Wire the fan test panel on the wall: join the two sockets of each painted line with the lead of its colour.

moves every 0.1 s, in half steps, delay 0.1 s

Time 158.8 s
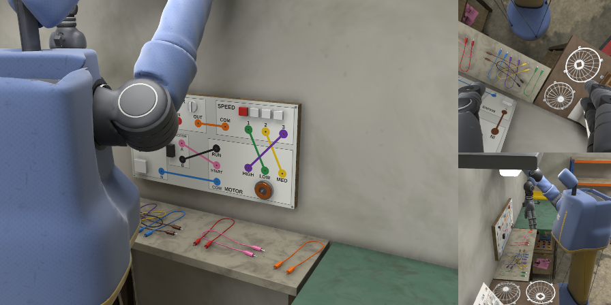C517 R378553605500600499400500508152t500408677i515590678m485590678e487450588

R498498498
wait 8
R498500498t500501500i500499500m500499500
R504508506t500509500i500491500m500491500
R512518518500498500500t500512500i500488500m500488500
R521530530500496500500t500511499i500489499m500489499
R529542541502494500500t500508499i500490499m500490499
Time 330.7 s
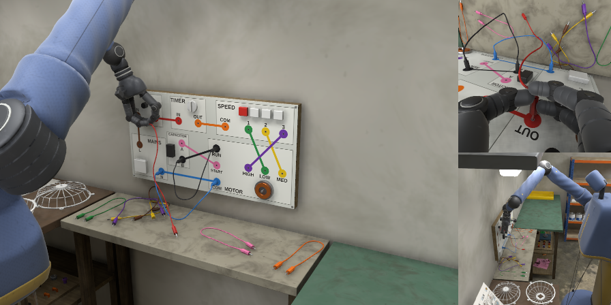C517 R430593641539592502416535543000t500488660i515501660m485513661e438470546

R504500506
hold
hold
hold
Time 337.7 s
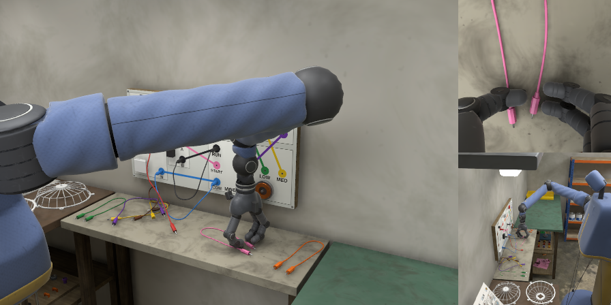C517 R511673572500600500576500565020t500478658i515521660m485521660e540540479

hold
Rt500501500i500498500m500498500
Rt500505498i500496498m500496498
Rt500508496i500493497m500493497
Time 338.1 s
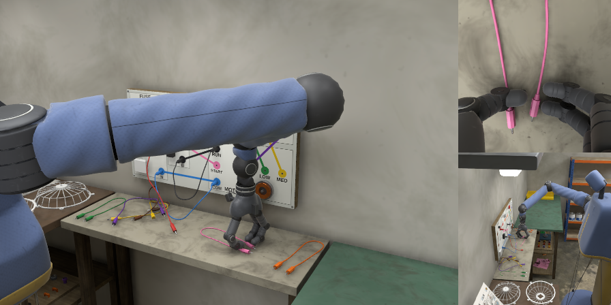C517 R511674572500600500576500565020t500478658i515521659m485521660e541542479

Rt500507497i500494498m500494498
Rt500502500i500498500m500497500
Rt500492505i500507504m500506504
Rt500490505i500508504m500508504
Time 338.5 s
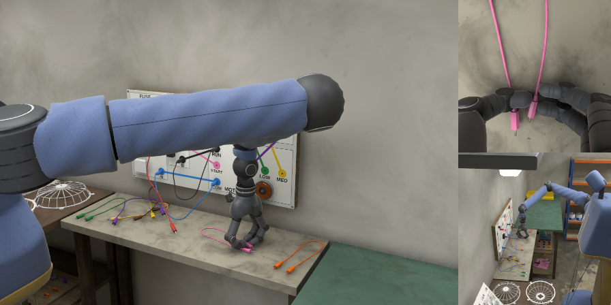C517 R511675572500600500576500565007t500485655i515514657m485515657e541542479

Rt500490505i500509504m500509504
Rt500493503
Rt500494503i500505502m500505502
hold
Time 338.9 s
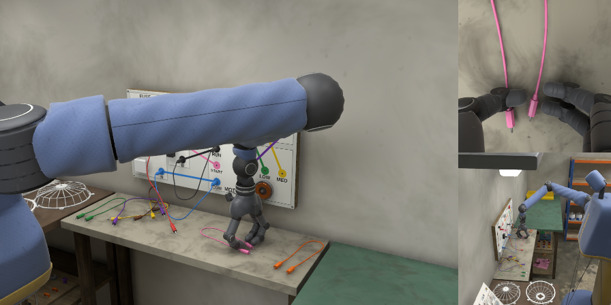C517 R511674572500600500576500565021t500477658i515521660m485521660e541542479

Ri500503502
Rt500497502m500502501
Ri500501501
Rt500498502m500501501
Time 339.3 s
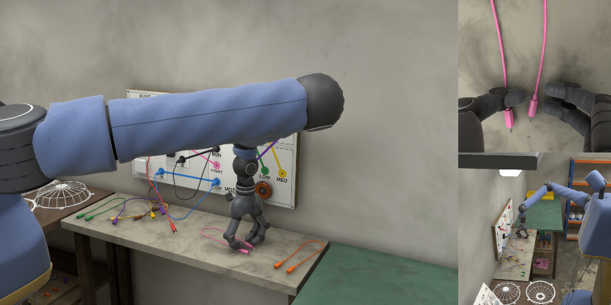C517 R511674572500600500576500565024t500476659i515522660m485522660e541542479

Rt500499502
hold
Rt500500502i500500501m500500501
hold
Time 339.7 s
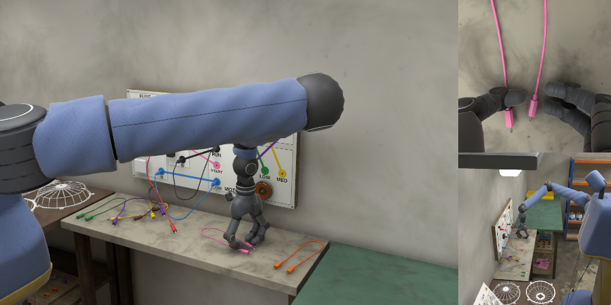C517 R511674572500600500576500565024t500476659i515523660m485523661e541542479

Ri500499501m500499501
Rt500500501
Rt500501501i500498500
Rm500499500
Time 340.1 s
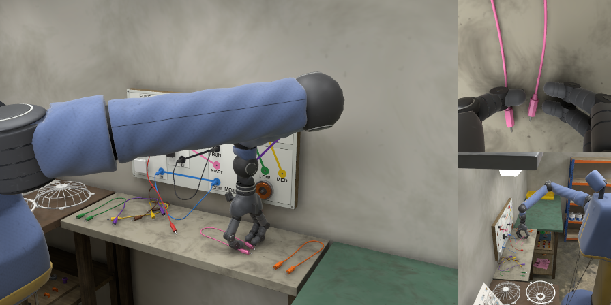C517 R511674572500600500576500565023t500476659i515522661m485522661e541542479

Rm500498500
Rt500501500
Rt500501500m500499499
hold
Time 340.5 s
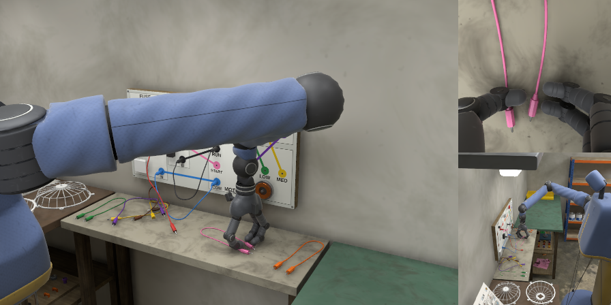C517 R511674572500600500576500565021t500477659i515521661m485521661e541542479

Rt500501501
Rt500501501
hold
hold
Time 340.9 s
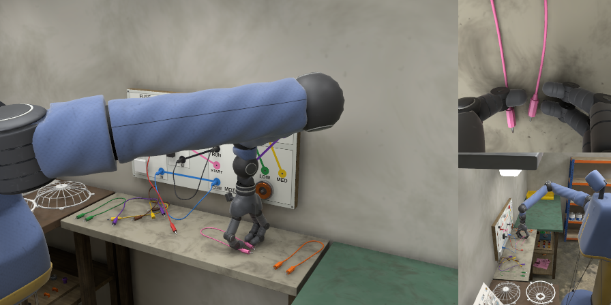C517 R511674572500600500576500565020t500478659i515520660m485520660e541542479

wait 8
Rt500501500
hold
Ri500500499
hold
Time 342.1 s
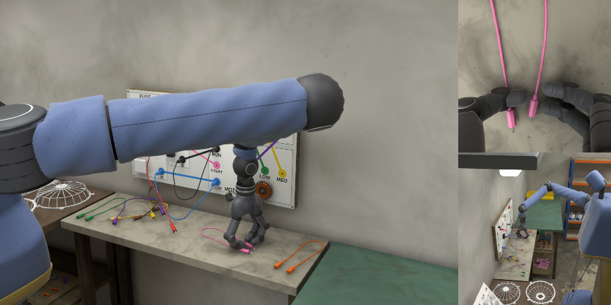C517 R511674572500600500576500565019t500479658i515520660m485520660e541542479

Rt500500501
hold
Rt500499501i500500501
hold
hold
Rm500501501
hold
Rt500499502i500501501
hold
Rt500498502
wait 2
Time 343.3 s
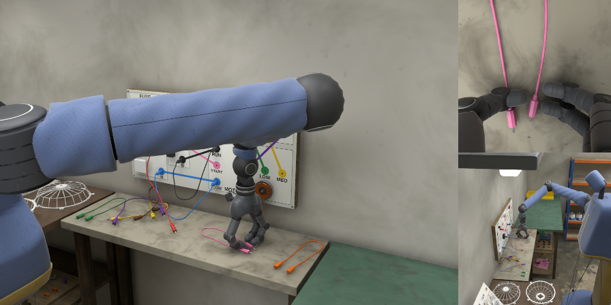C517 R511674572500600500576500565019t500479658i515520660m485520660e541542479

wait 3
Rt500497502
Ri500502501
Rm500501501
hold
hold
R496494496
R494476492
R488452490500494498500i500500501
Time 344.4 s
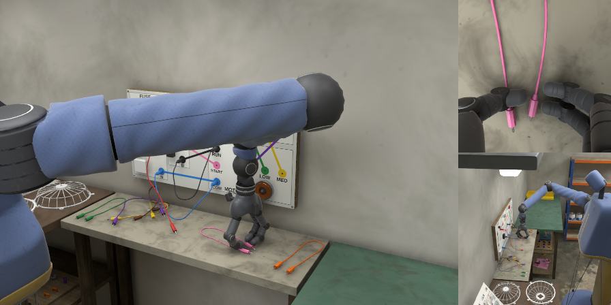C517 R511673571500600500576500565022t500477660i515521661m485521661e541541478

R478426488500482496500t500501499i500499499m500500499
R464412491502462492500i500499499e496446490
R448410493504434486500e490438500
R438418499506414484500t500501499e490446500
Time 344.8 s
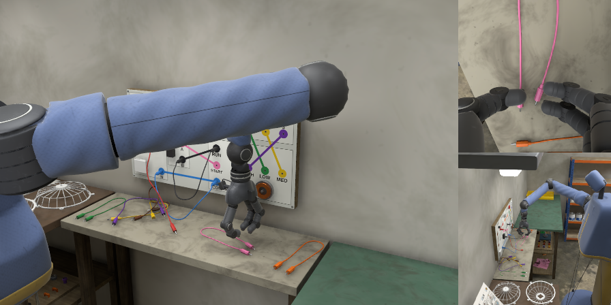C517 R507660569503600502565497576022t500477659i515521660m485521660e541533475

R438430503508408484500e494458490
R440438503512406486500e501468472
R442440503514406490500e507478452
R444438501516408492500e511490438
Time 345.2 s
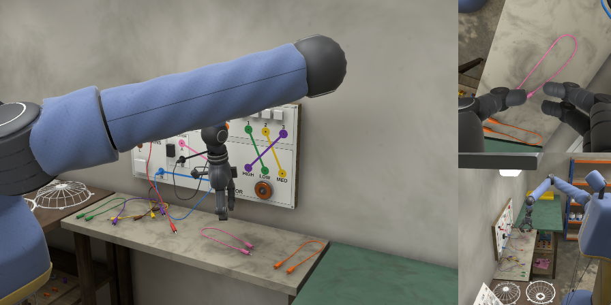C517 R494644570510598515501485599021t500478659i515521660m485521660e540522472

R444438501518410496500e515502424
R448440511518410500500e515508426
R458444525516414504500e513514440
R473452547514424506500e507510470
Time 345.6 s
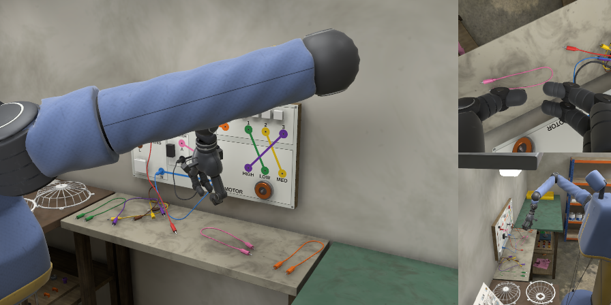C517 R482631571497595532437474573021t500478659i515521660m485521660e542520459

R502468584510450506500e498504520
R520482608506476504500e491504558
R514494606e485502576
R498496586e485500568
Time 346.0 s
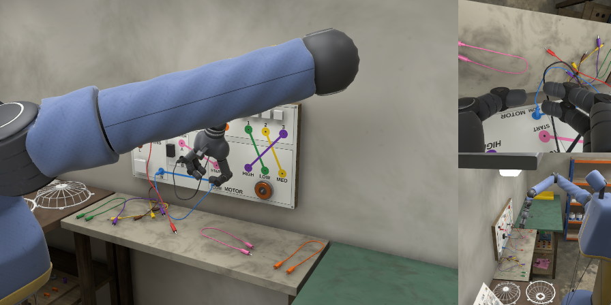C517 R481623588481592534414467540021t500478659i515521660m485521660e541520463

R487494560e487500552
R483496538
hold
R496498504
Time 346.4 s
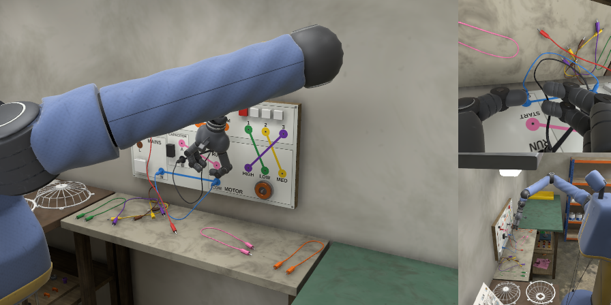C517 R479623603480592534415467540021t500478659i515521660m485521660e538519476

Rm500499500
hold
hold
hold
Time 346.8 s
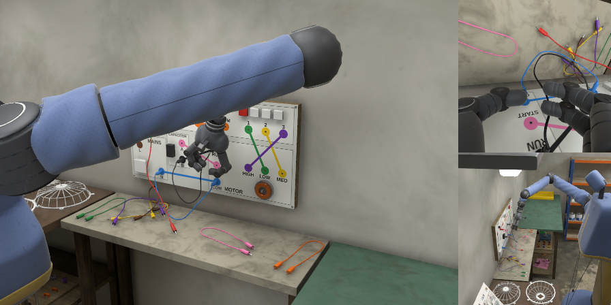C517 R479623603480592535415467540020t500478658i515521660m485520660e537519477

Rm500501500
hold
hold
hold
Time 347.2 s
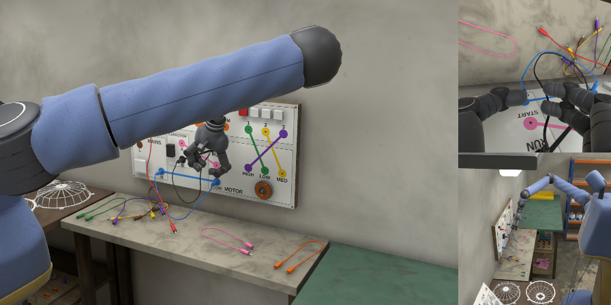C517 R479623603481592535415467540020t500478658i515521660m485521660e537519477

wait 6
R490498486
R481498470496498498500
R469496451490496494500
R461494441482494490500e486468518
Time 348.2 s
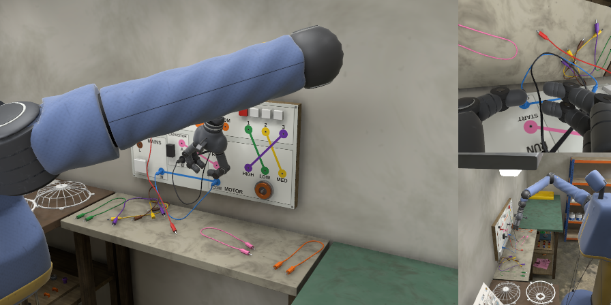C517 R478624600481592534414468540020t500478658i515521660m485521660e538519475

R463496447470492481500e463446563
R467496461460490475500e440436605
R476496480462490477500e434444609
R488496494470494481500
